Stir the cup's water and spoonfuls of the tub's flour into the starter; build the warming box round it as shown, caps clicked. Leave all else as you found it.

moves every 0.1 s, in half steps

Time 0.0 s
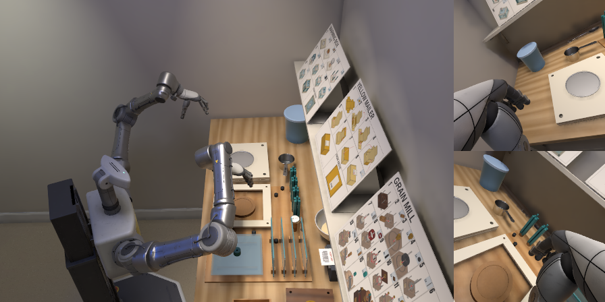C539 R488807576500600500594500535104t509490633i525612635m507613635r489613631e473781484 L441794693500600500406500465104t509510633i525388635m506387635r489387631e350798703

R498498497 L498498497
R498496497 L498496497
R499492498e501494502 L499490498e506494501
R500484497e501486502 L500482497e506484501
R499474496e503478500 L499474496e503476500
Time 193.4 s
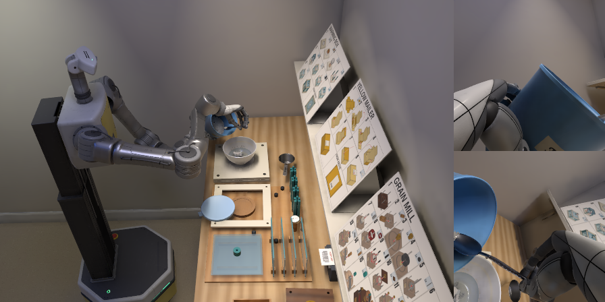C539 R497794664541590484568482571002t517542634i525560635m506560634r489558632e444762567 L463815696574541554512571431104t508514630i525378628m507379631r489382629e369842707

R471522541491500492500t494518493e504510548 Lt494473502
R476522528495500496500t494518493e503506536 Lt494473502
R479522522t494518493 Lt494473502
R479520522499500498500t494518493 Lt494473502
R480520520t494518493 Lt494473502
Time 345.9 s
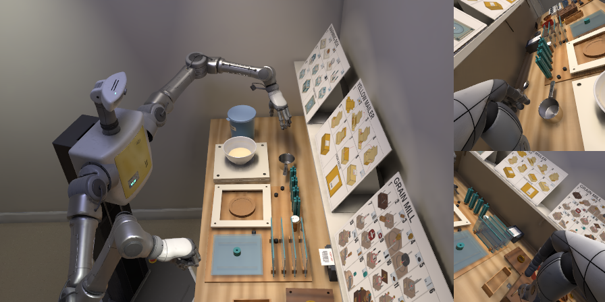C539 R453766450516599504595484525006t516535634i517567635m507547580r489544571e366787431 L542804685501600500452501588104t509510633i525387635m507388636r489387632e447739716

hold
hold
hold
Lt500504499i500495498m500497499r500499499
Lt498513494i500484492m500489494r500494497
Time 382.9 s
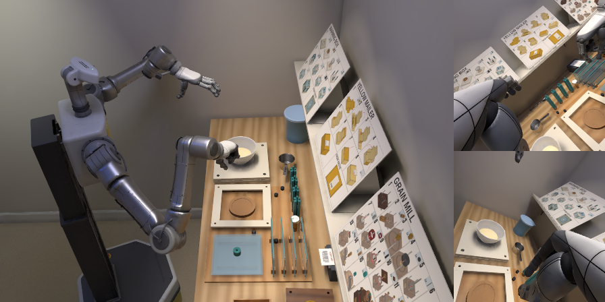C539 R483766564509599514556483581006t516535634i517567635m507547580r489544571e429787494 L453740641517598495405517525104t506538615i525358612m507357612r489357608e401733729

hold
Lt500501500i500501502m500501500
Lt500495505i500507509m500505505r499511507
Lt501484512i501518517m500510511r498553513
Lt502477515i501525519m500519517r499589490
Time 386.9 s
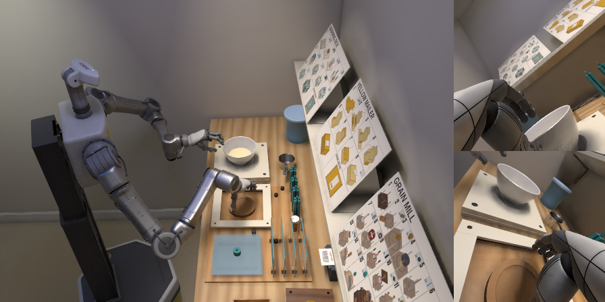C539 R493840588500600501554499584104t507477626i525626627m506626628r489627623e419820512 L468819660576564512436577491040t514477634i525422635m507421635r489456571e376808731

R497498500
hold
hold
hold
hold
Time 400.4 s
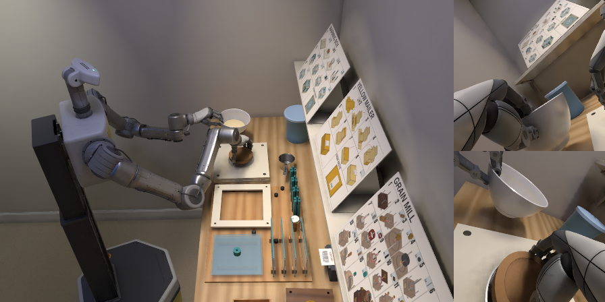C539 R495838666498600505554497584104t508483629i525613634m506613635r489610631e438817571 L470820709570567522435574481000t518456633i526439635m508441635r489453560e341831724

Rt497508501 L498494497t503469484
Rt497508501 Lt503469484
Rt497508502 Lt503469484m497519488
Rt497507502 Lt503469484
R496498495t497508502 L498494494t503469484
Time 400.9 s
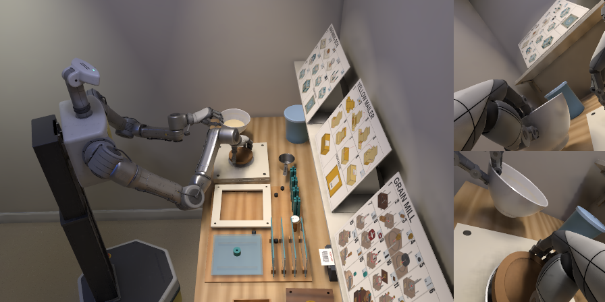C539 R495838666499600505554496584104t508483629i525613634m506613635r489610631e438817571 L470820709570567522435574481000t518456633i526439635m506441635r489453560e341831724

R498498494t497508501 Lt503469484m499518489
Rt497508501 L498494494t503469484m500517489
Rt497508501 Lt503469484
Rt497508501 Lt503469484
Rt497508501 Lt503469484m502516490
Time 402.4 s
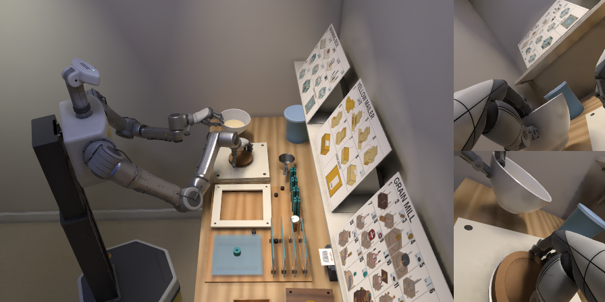C539 R494842665499600506555495584104t508481629i525614634m506614635r489611631e437819570 L470819708570567522435574481000t518456633i526439635m508440635r489453560e341831724

Rt500500499m500501499r500501500 Lt503469484
Rt500499499i500502499m500501499r500501500 Lt503469484m499518489
Rt499496498i500505497m500504497r500504499 Lt503469484
Rt499492497i500510494m500511493r500511495 Lt503469484
Rt499495498r500509495 Lt503469485
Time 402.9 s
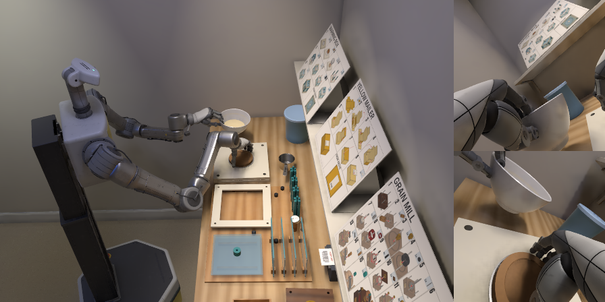C539 R494842665499600506555495584104t507477626i525619630m506619631r489616630e437819570 L470819708570567522435574481000t518456633i526439635m507440635r489453560e341831724

Rt500498500r500508495 Lt503469485
Rt500501500m500502499r500506496 Lt503469485
Lt503469484
Lt503469484
Lt503469484
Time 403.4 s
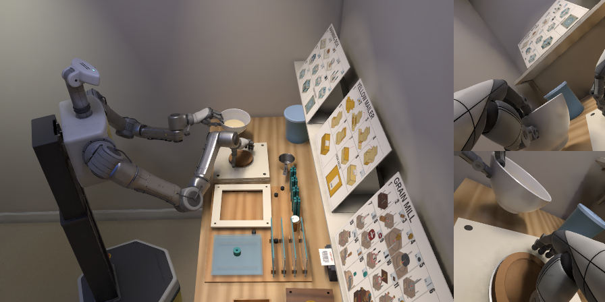C539 R494842665499600506555495584104t507477626i525625627m506626627r488626624e437819570 L470819708570567522435574481000t518456633i526439635m507441635r489453560e341831724

Lt503469484
Lt503469485
Lt502469485
R498492497 Lt502469485
R498482497 Lt502469484
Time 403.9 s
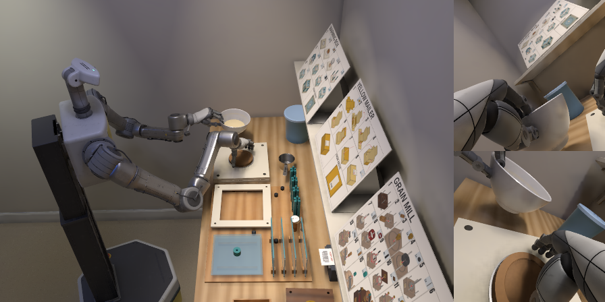C539 R494842665499600506555495584104t507477626i525625627m506626628r488626623e437819570 L470819708570567522435574481000t518456633i526439635m507441635r489453560e341831724

R498472497 Lt502469484
R499464498 Lt502469484
R499464498 Lt502469484
R498472497 Lt502469484
R498482497 Lt502469484
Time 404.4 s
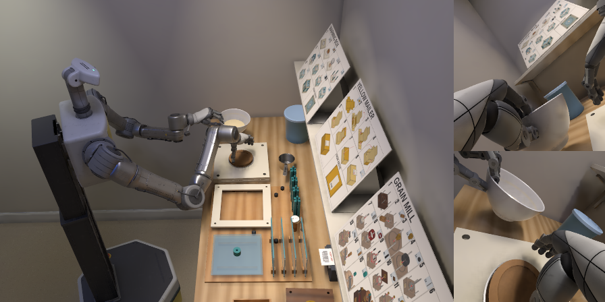C539 R494835665499600506555495584104t507477626i525625627m506626628r488626623e439816570 L470819708570567522435574481000t518456633i526439635m507441635r489453560e341831724

Lt502469485
Lt502469485
Lt502469484
Lt502469484
Lt502469484
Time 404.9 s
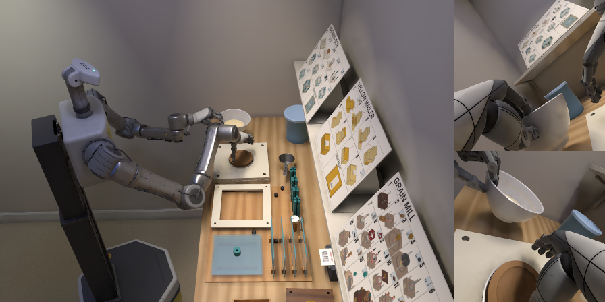C539 R494833665499600506555495584104t507477626i525625627m506626628r488626623e439816571 L470819708570567522435574481000t518456633i526439635m507441635r489453560e341831724

Rt500502502i500497502m500498501r500493502 Lt502469484
Rt501507504i500492506m500494504r499459502 Lt502469484
Rt501512506i500489507m500490506r499426478 Lt502469484
Rt501512505i501490505m500489506r500429453 Lt502469484
Rt501507503r503460449 Lt502469484
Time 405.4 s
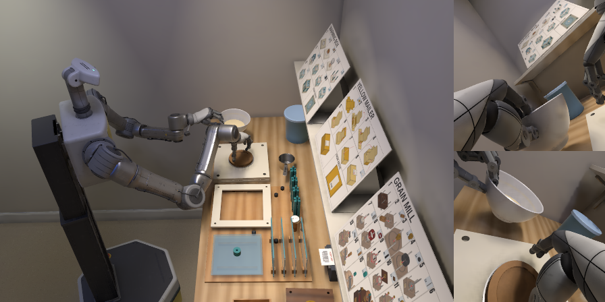C539 R494833665499600506555495584104t508487632i525615634m506617633r487554604e439816571 L470819708570567522435574481000t518456633i526439635m507441635r489453560e341831724

Rr502489472 Lt502469484
Lt502469484
Rr500500495 Lt502469484
R504494492500502497500t500503501i500493501m500495501 L499494488t502469484
R516490482499508498500t501507501i500490501m500492501r500500496 L499492473502502496500t502469484
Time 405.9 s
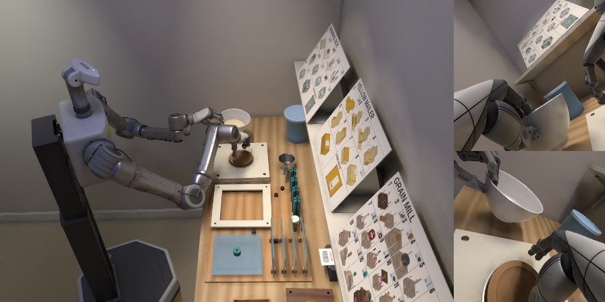C539 R495833665500600506555495583104t509490633i526611635m506612635r489544572e439816570 L471820708570567522435574481000t518456633i526439635m507441635r489453560e341832724

R532484470500514500500t502510501i500488501m500489501 L503492455501504494500t502469485
R547476456499520498500t502511500i500489500m500489500 L505492441501504494500t502469484
R557472446499524498500t502509500i500489500m500489500 L506492432499504493500t502469484
R565468437500528497500t501509500i500489500m500489500 L506494429499504493500t502469484
R570468430499532496500t502509500i500489500m501489500 L507496431499506493500t502469484e525512463
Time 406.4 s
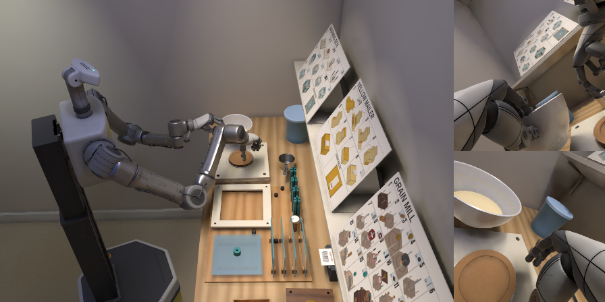C539 R509827653502600505570495571072t511505634i526592636m506595636r489543571e443813566 L472819692573565519437576483000t518456633i526439635m507441635r489453560e346836714

R570468430499532496500t502510500i500489500m501489500 L506494432t502469484
R570470430501532494500t502510500i500495500m500489500 L505496435498504494500t502469484
R570470430501534494500t502510500i500495500m500495500 L505498441498504494500t502469484
R572468429499534496500t499500500i500498500 L503500442499504493500t502469484
R570468430499532496500t500504499i499495499m500497499r500500499 L503502445501504494500t502469484e517506469
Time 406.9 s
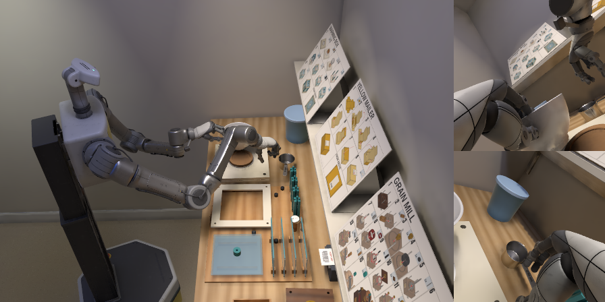C539 R529819633507600504589492546047t513519634i526581636m507583636r489543571e447807562 L475820675576563516439577484000t518456633i526439635m507441635r489453560e350840703

R570470430499534496500t500501500i500499500m500498500r501500500 L504502446499504496500t502469484
R571470432501534494500t500501500m500499500 L504502446498504494500t502469484
R568472434501534494500t500505500i500499500m500497500r500500499 L502502450501504494500t502469484
R562476439498534494500t500502500i500501500m500500499r499500500 L502502460501504494500t502469484
R548480450498534494500m500500499 L500498474t502469484
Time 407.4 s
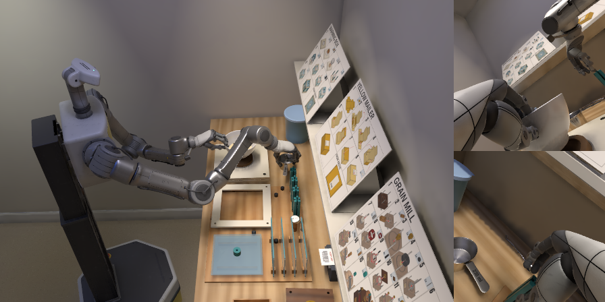C539 R547813616510599503598490519042t514521634i526579635m507580635r490543571e452799562 L476821662577562513440578486000t518456633i526439635m507441635r489453560e353842695

R528486471499530493500t500499500m500502500r500500501 L497496490t502470485m498519488
R511494489499522496500 Lt502469484
R502496499498514497500 Lt502470484
R497498500499510498500 Lt502469485
Lt502470485
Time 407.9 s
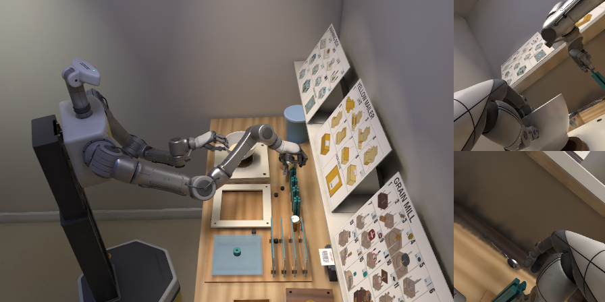C539 R553811610513599499599487497044t514521634i526581635m507581635r489543571e453797565 L477822660578562512440579486000t518456633i526439635m507441635r489453560e353842694

Lt502469485
Lt502469485
Lt502469485
Lt502469484
Lt502469484
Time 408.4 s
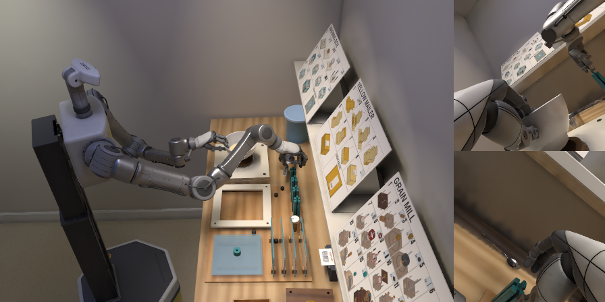C539 R553811610513599499599487496044t514521634i526581635m507581635r489543571e453797565 L477822660578562512440579486000t517457633i526439635m507441635r489453560e353842694

R495496504 L495496504t502469485m498518489
Lt502469485
R495496504 Lt502469484
Lt502469484m497518488
Lt502469485
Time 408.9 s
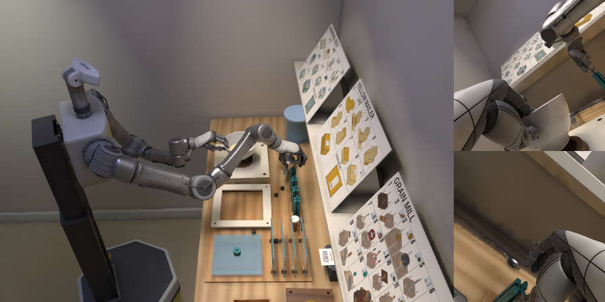C539 R553811611513599499599487496044t514521634i526581635m507581635r489543571e453797565 L477822660578562512440579486000t517456633i526439635m508441635r489453560e353842694

Lt502469485
L497504502499500496500t502469485m499518489
L495518504498500497500t502469485e494502505
L495522504498500497500t502469484
L497518502t502469484
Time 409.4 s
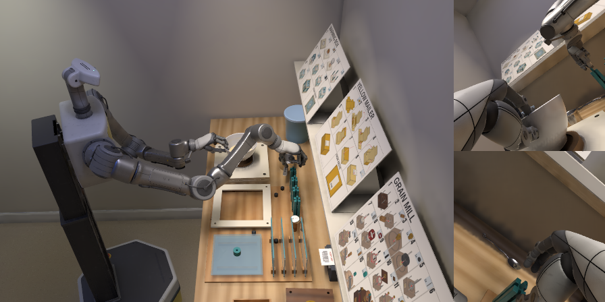C539 R553811611513599499599487496044t514521634i526581635m507581635r489543571e453797565 L477826661578562511440579485000t517457633i526439635m505441635r489453560e351843695

L496508501t502469485
L496502501500500500500t501473488i497511496m500515492
Lt500489496i499505499m500506497
L498498501t500501500i501500500m501500500
Li501500500m501500500
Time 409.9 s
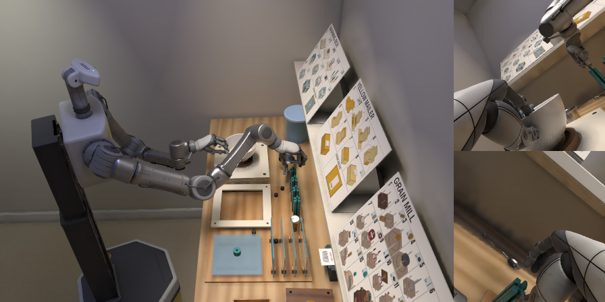C539 R553811611513599499599487496044t514521634i526581635m507581635r489543571e453797565 L476827661578562511440578484001t517457633i526438635m504441635r489453560e351843695

Lt500501500i500500499m500500499
Lt500501500i499500499m500500499
Lt500502500i499498499m500499499
Lt499507500i500494500m500494499r500501502
Lt498513500i500489500m501489499r500503506
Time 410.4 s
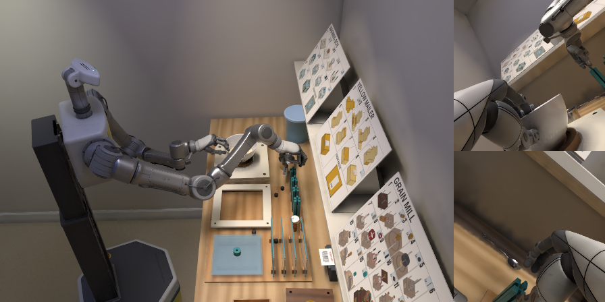C539 R553811611513599499599487496044t514521634i526581635m507581635r489543571e453797565 L477827661578562511440578484009t517461633i526435635m505437635r489453561e350843695

Lt498514501i500488501m502485500r500503507
Lt498512501i499489501m502488501r500502507
Li499494501r500501505
Li500498500r500500504
Lt500502500
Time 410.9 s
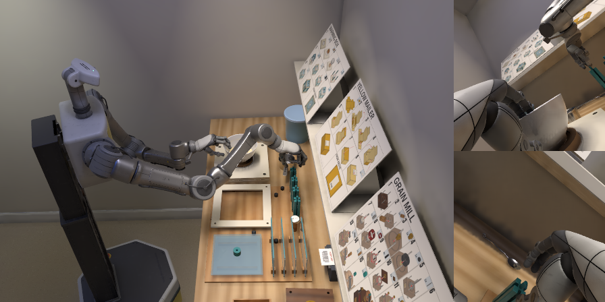C539 R553811611513599499599487496044t514521634i526581635m507581635r489543571e453797565 L476827661578562511440579484039t514476634i526421636m507421635r489457570e350843695

Lr500500501
hold
hold
R497512500 L487482500
R497526500499502498500 L476464498
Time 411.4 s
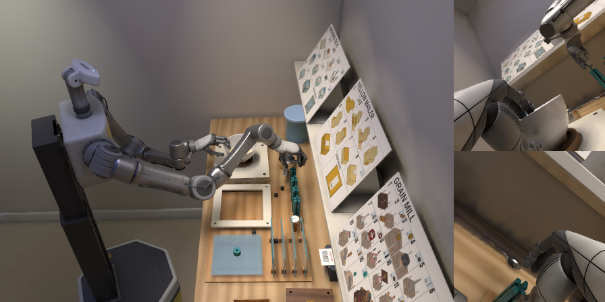C539 R553812611513599499599487496044t514521634i526581635m507581635r489543571e453798565 L476826661578562511440579484040t514477634i526421635m507421635r489457571e350843695

R497532500 L466446496500498503500
R497530500 L460434498499498508500e515492506
R497526500 L465432507495498519500e535484513
R497522500t500502500i500498500m500499500 L473438521491498530500e555476515
R497512500t501505500i500495500m500495500 L480444543490502536500e563466529
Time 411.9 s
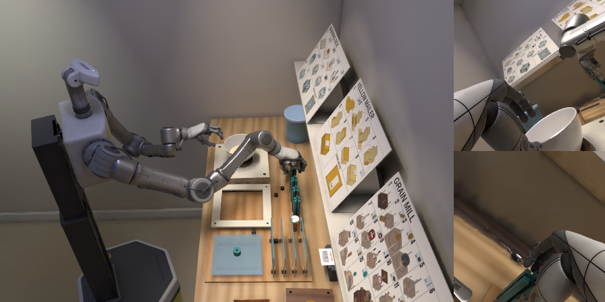C539 R553820611514599499599486495044t514521634i526581635m507581635r489543571e451801565 L468812662571569510433572481040t514477634i526421635m507421635r489457571e356840697

L485448562488506537500e558458546
R497496502t501504500i500495500m500495500 L484456581487508535500e544454562
Rt501503500i500495500m500495500 L484462596485512532500e526450579
Rt500503500i500495500m500495500 L479468603482518526500e499452590
Rt501503500i500495500m500495500 L473470602482524519500
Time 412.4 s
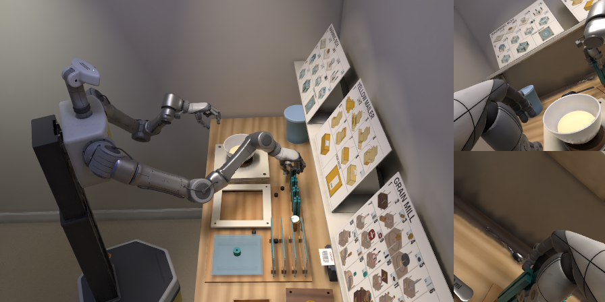C539 R553821611514599499599486495030t515527634i526573635m507574635r489543571e450801565 L463801682546589494412544481040t514477634i526421635m507421635r489457571e364829716

Rt501503500i500495500m500495500 L465474598483528511500
Rt501504500i500495500m500495500 L454476594482532504500
Rt500499500i500495500m500495500 L446482593482530496500
Rt500504499i499498499m500499499 L440490589484526492500
Rt501513497i499495498m500496498r500500498 L443496580485522491500e416488535
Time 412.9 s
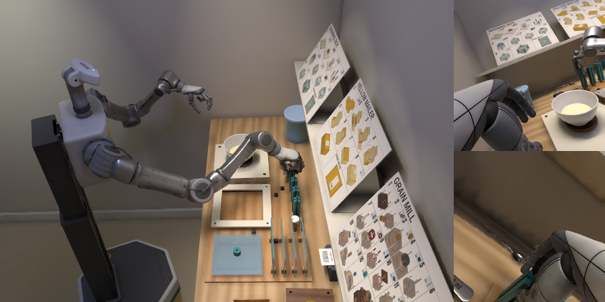C539 R553821611514599499599486495024t515527634i526567636m507568636r489543571e450801565 L451796707536588470407538500040t514477634i526421635m507421635r489457571e343820737

Rt502522494i499493497m499494497r500500497 L451498564488518491500
Rt502522493i499491497m499491496r500500497 L464500545492512493500
Rt502521494i498489497m499490496r500500497 L476500528494508495500
Rt502520494r500500497 L487500513
Rt502520494r500500497
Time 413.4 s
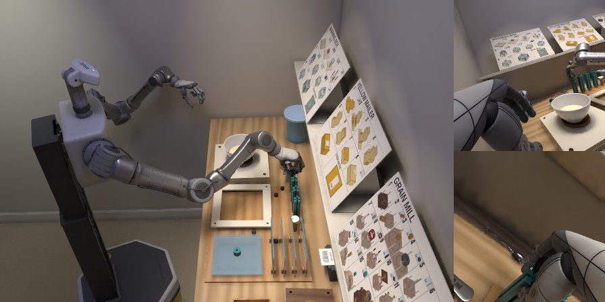C539 R553821611514599499599486495021t515531634i525568635m506568635r489544567e450801565 L441795721537583458411544509040t514477634i526421635m507421635r489457571e331818740

Rt502521493r500500497
Rt501521493r500501497
Rt501521493r500501497
Rt501521494r500501497
R499498496t501520494r500501498 L499498496
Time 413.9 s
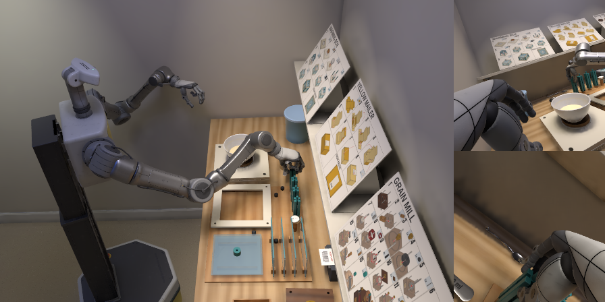C539 R553821611514599499599486495021t515531634i525568636m506568635r489545562e450801565 L441795721537583458411544509040t514477634i526421635m507421635r489457571e331818740

Rt501521494r500501498 L501500494
R499498496t501521493r500502499
Rt501521493 L498498497
Rt501521493
Rt501521494
